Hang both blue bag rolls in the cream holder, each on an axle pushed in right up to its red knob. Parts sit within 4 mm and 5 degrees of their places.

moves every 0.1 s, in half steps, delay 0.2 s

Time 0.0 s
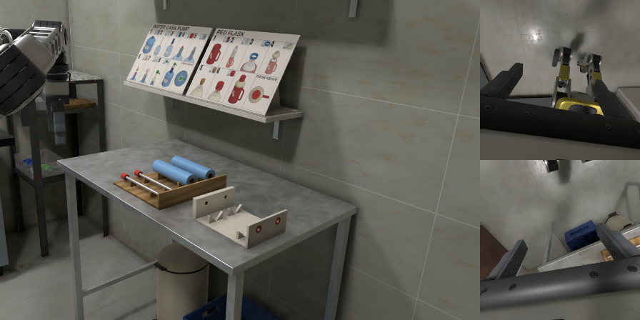C519 R397572482500600500451500587110e410529412 L349579544500600500549500413110e285527578

hold
B503500502
B511500506
B522500513
B533501519
B543501524
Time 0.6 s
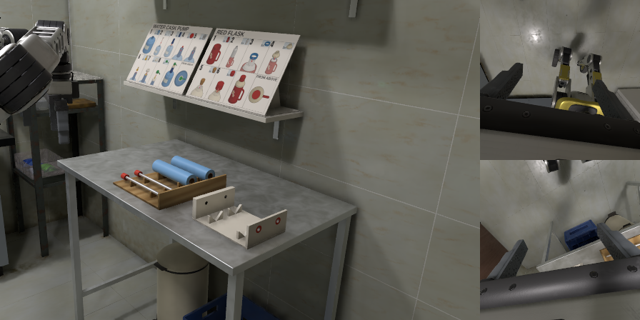C519 R399571484500600500450500587110e412529414 L350579546500600500550500413110e286527579

B550501529
B556501533
B561502535
R500500503 B564503537
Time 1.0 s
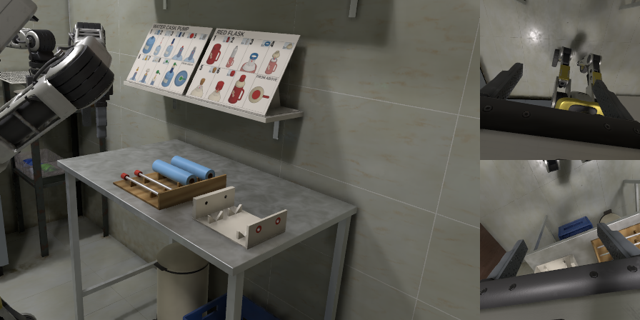C519 R415571502500600500443500582110e431529430 L361579559500600500557500418110e293527586

B565503538
L499500501 B563502537
B560502535
B555501532
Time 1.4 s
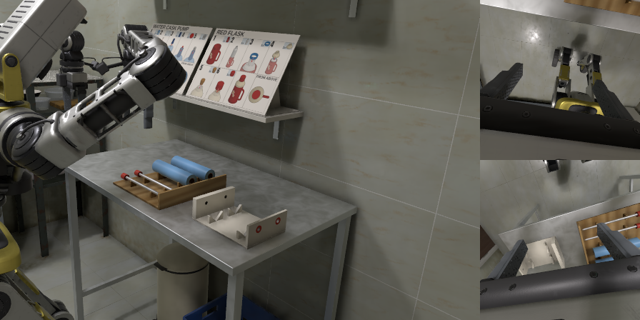C519 R434571529500600500434500575110e458529459 L374579580500600500566500425110e303527598

B549501528
B541501524
B532501519
R497500497 B521500512
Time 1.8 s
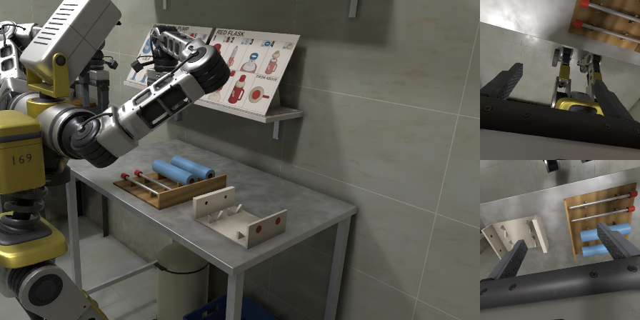C519 R449572555500600500427500568110e483529492 L384579600500600500573500432110e313527612

B510500506
hold
hold
hold
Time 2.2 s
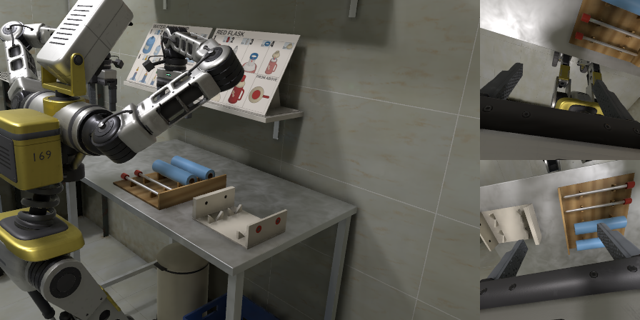C519 R452572561500600500425500566110e487529499 L386579604500600500575500434110e314527615

hold
hold
hold
E497500
E479500
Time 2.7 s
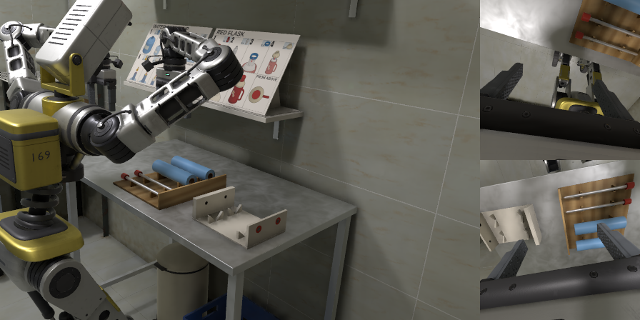C519 R452572561500600500425500566110e487529499 L385579604500600500575500434110e314527615

E453501
E430502
E426502
E444501
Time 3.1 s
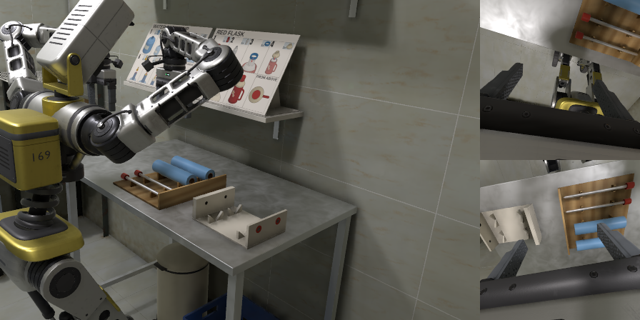C519 R452572561500600500425500566110e487529499 L386579604500600500575500434110e314527615

hold
hold
hold
hold
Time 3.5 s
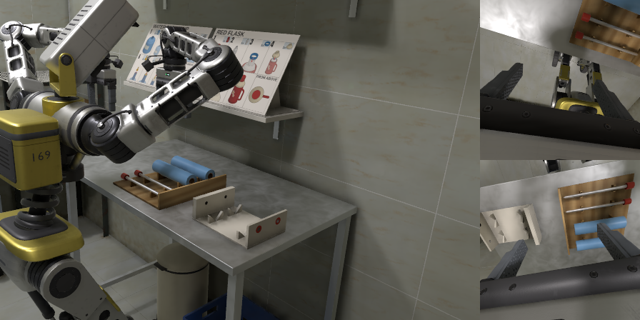C519 R452572561500600500425500566110e487529499 L386579604500600500575500434110e314527615

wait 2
R496514514500512500497
R493530531500528500500
R488550551500548500491
R483568567500562500484e481494559
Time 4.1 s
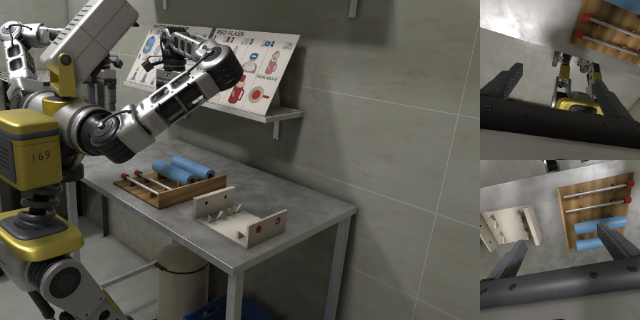C519 R451574563500600500430500571107e487529502 L386579604500600500575500434110e314527615

R482578578500570500500e474496571
R481578582500576500492e470502578
R480580584502578501500e466510580
R480582584503576499492
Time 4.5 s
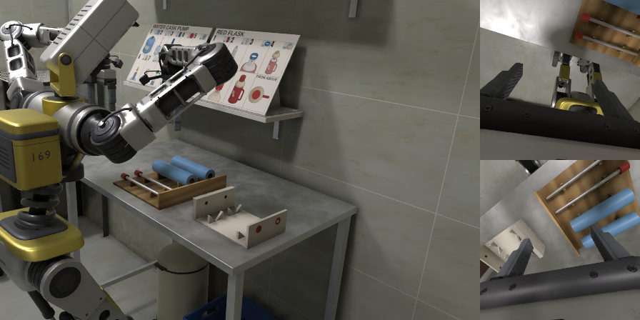C519 R448589578500600499471501596083e481529518 L386579604500600500575500434110e314527615

R481582582501576498500
R481580582503576499493
R481578579503572499500
R483570571502566501497
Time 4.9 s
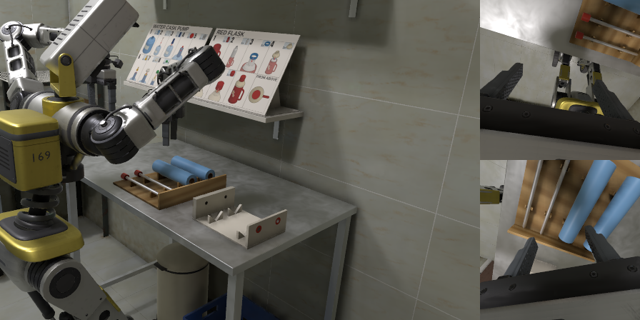C519 R444605594500600499523501597075e475532532 L386579604500600500575500434110e314527615

R486552555502550501500e464530548
R491534534503532499500e473516530
R497516517503516499500
hold
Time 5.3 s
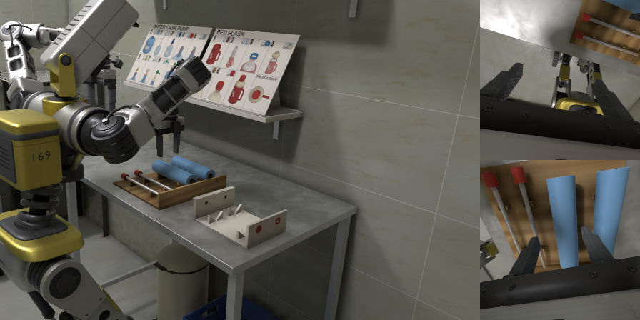C519 R440621610500600500567500574065e465541548 L386579604500600500575500434110e314527615

hold
R500500500500500500500
hold
R500502500
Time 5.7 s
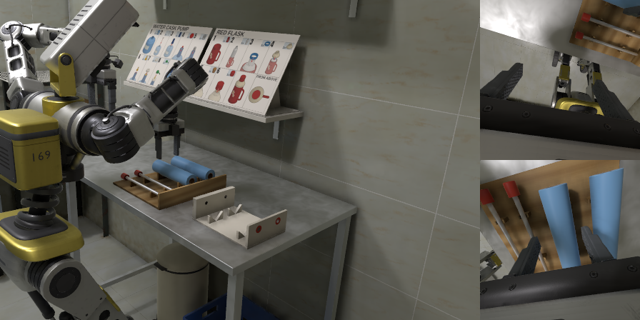C519 R440622612500600500571500571065e464542548 L386579604500600500575500434110e314527615

R501520503
R501542505
R501560505
R501566503
R498560499
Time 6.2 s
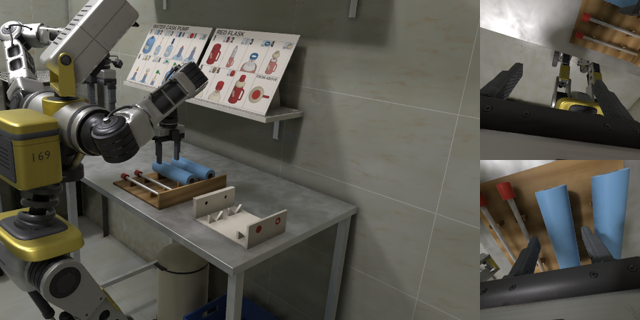C519 R441630613500600500571500571065e464546551 L386579604500600500575500434110e314527615

R500544500
R500522500
R500506500
hold
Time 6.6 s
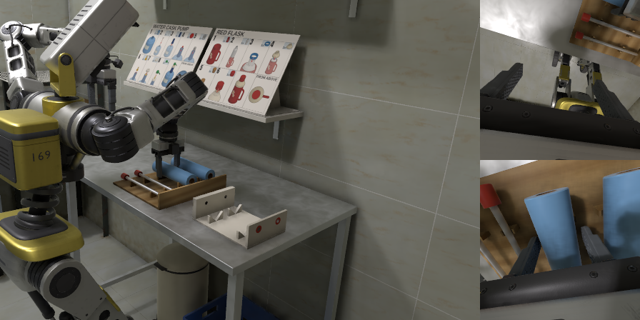C519 R440640612500600500571500571065e464551553 L386579604500600500575500434110e314527615

R500500500500500500460
R500500500500500500460
R500500500500500500460
R500500500500500500490
R500500500500500500490
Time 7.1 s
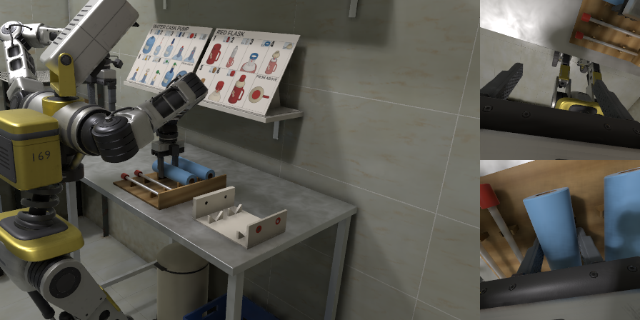C519 R440640613500600500571500571048e464552553 L386579604500600500575500434110e314527615

R500500500500500500490
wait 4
R500478500
R502452497
R516428484
R534418467e525442454
R558442442e545446436
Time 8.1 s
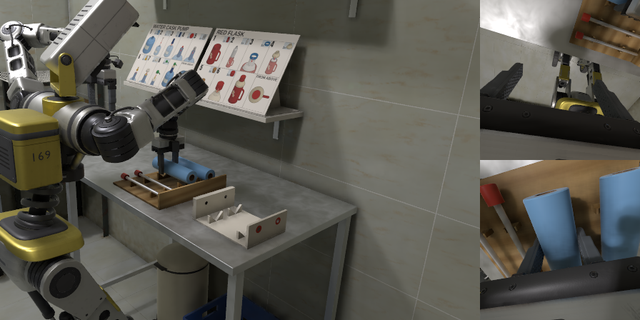C519 R441635612500600500571500571048e465549551 L386579604500600500575500434110e314527615

R579474419e563462421
R589492409e566474413
R589498409e570494407
R588502408e574518400
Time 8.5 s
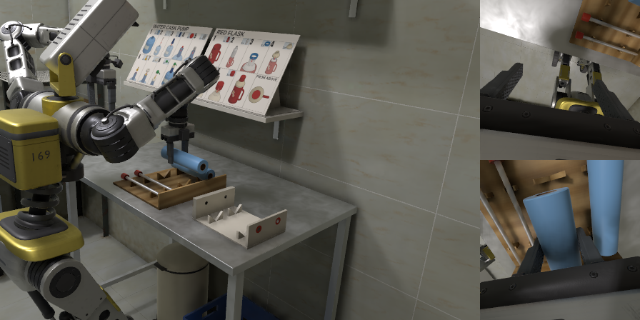C519 R455622597500600501571499571048e478537532 L386579604500600500575500434110e314527615

R590504407497502501500e571532393
R590504407e561540390
R589502409e549542387
R589502409e537548384
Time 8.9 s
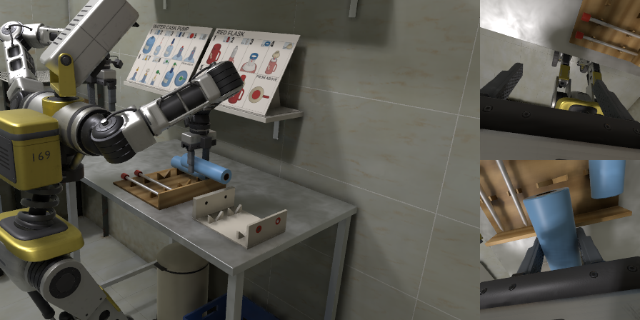C519 R472623579499600501571500570048e490540515 L386579604500600500575500434110e314527615

R589502409e523546388
R587502412498502499500e512548398
R580502420
R559504440
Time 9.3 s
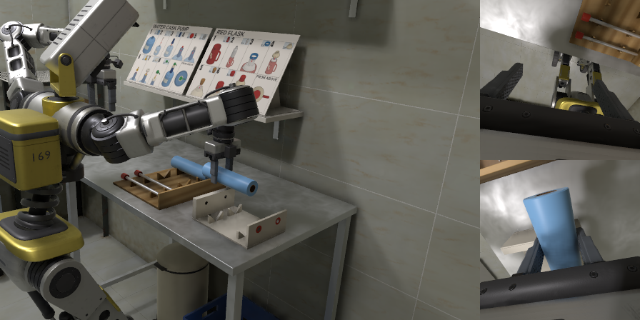C519 R494623557499600501571500570048e499553483 L386579604500600500575500434110e314527615

R537502462
R520498482
R508498495
hold
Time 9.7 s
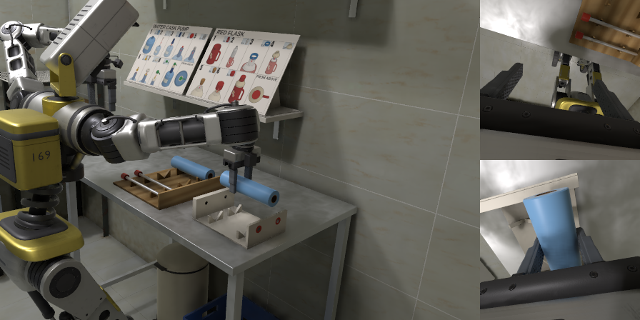C519 R506624545499600500572500570048e498557474 L386579604500600500575500434110e314527615

hold
R500520500
R500542500
R502556501e507528504
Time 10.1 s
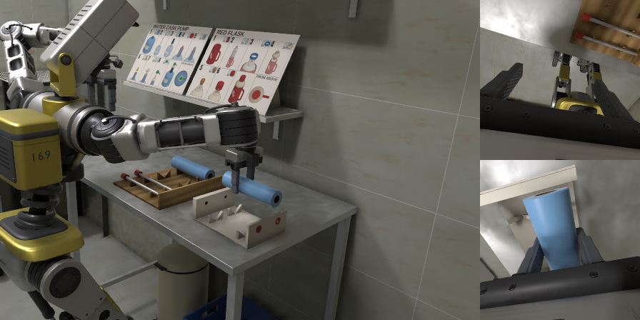C519 R506624545500600500572500570048e498557474 L386579604500600500575500434110e314527615

R502560501
R500556500
R500542500
R498522499
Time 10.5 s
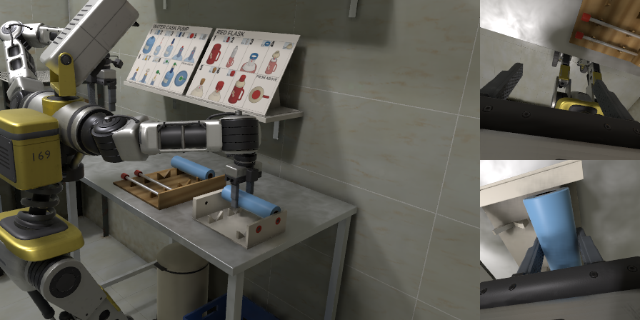C519 R506637545499600500572501570048e500562475 L386579604500600500575500434110e314526615

R500508500501500498514
hold
hold
hold
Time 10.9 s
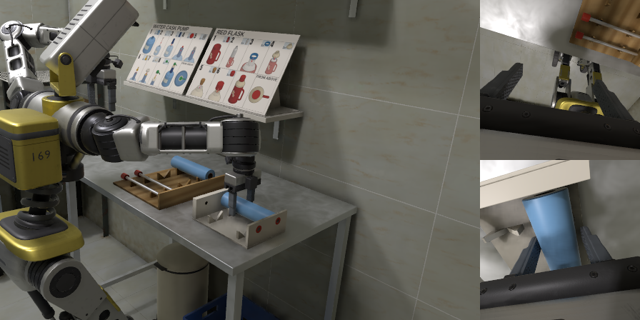C519 R506641545500600500572500570062e500564476 L386579604500600500575500434110e314527615

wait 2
R500480500
R499458502
R492432509
R485418521
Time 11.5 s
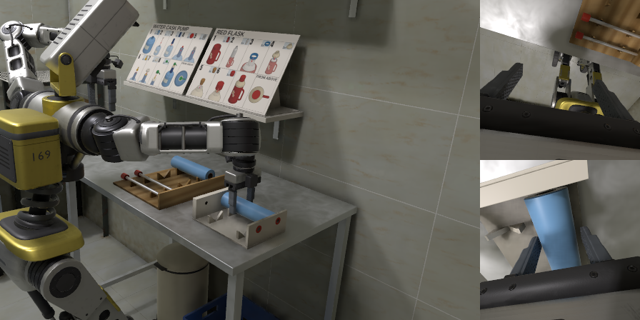C519 R506638545500600500572500570062e500564476 L386579604500600500575500434110e314527615

R466436552501498498500e500464542
R448464583504498498500e503462574
R439486599504500498500
R436496599502500497500
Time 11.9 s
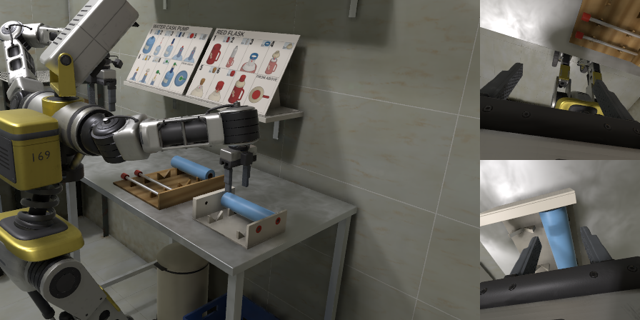C519 R499623556502600502571498570062e500556484 L386579604500600500575500434110e314527615

R436500599504500498500
R436500599504500498500
R436500599505500496500e472488602
R436500599505498496500e464490600
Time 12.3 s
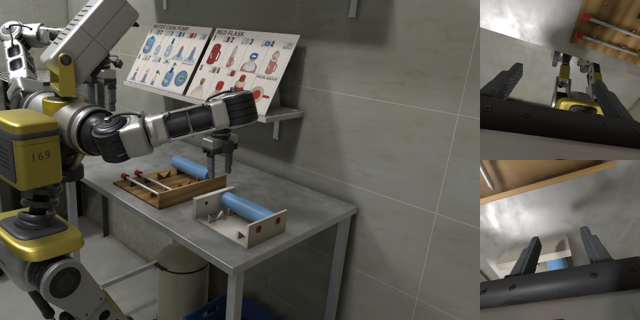C519 R487623575503600503571495570062e499553501 L386579604500600500575500434110e314527615

R437500598505498496500e458498598
R436500599505500496503e451504594
R436500599505500496500e442510593
R437500597e434512587
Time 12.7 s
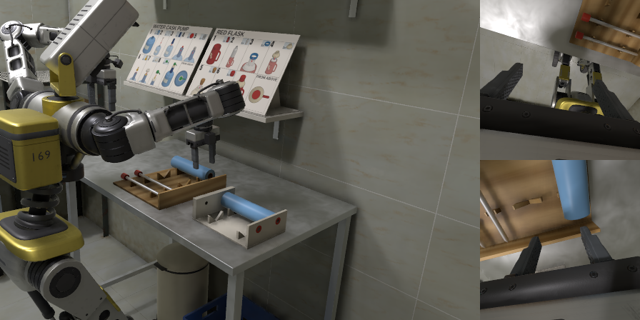C519 R472623598507600506570491570063e491552525 L386579604500600500575500434110e314527615

R442500593504498498500
R448500583507498497500
R464500560
R479498539
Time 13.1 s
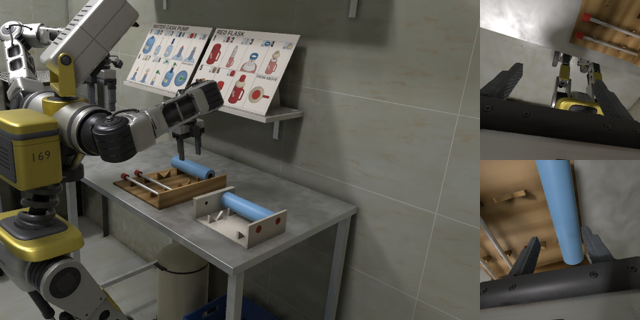C519 R457623621509599509570488571065e473556548 L386579604500600500575500434110e314527615

R490500520
R499500506501500498500
hold
hold
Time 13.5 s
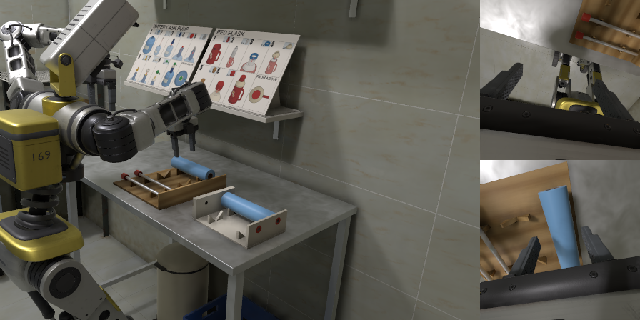C519 R454623626509599509570487571065e468558552 L386579604500600500575500434110e314527615

hold
hold
R502520501
R504540505
R506558506
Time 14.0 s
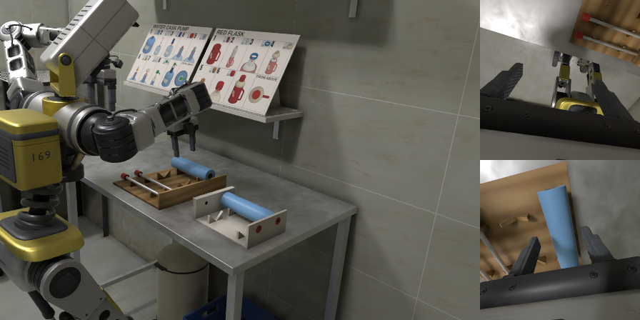C519 R454624626510599510570486570065e468558552 L386579604500600500575500434110e314527615

R508566507
R506558506
R504542505
R502522501
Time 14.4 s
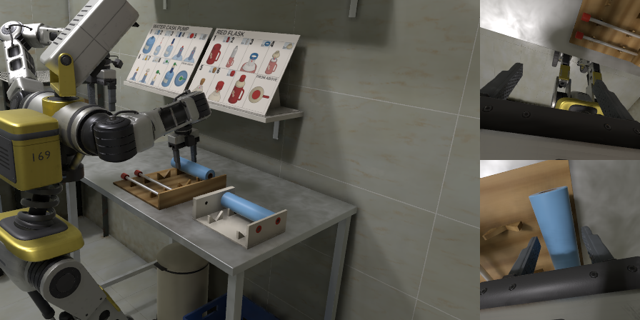C519 R456637628510599510570486571065e467566554 L386579604500600500575500434110e314527615

R500506500
hold
R500500500500500500460
R500500500500500500460
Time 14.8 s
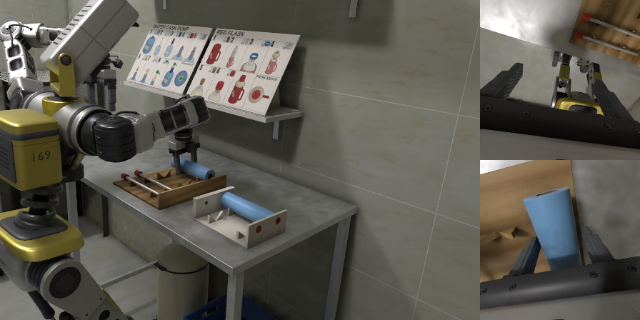C519 R456640628510599510570486571065e467568555 L386579604500600500575500434110e314527615

R500500500500500500460
R500500500500500500490
R500500500500500500490
R500500500500500500490
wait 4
R500478500
R501454498
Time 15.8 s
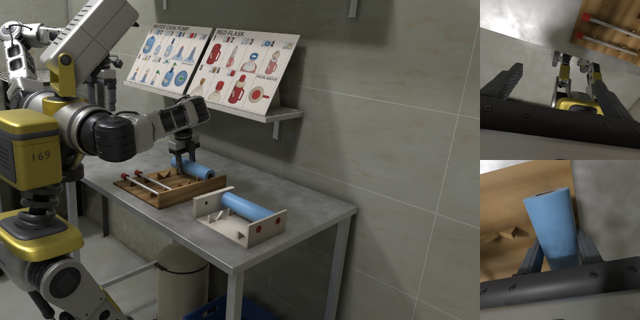C519 R456640628510599510570486571048e467568555 L386579604500600500575500434110e314527615

R508430484
R514420462498500503500
R527438428495502504500
R537470399492502505500
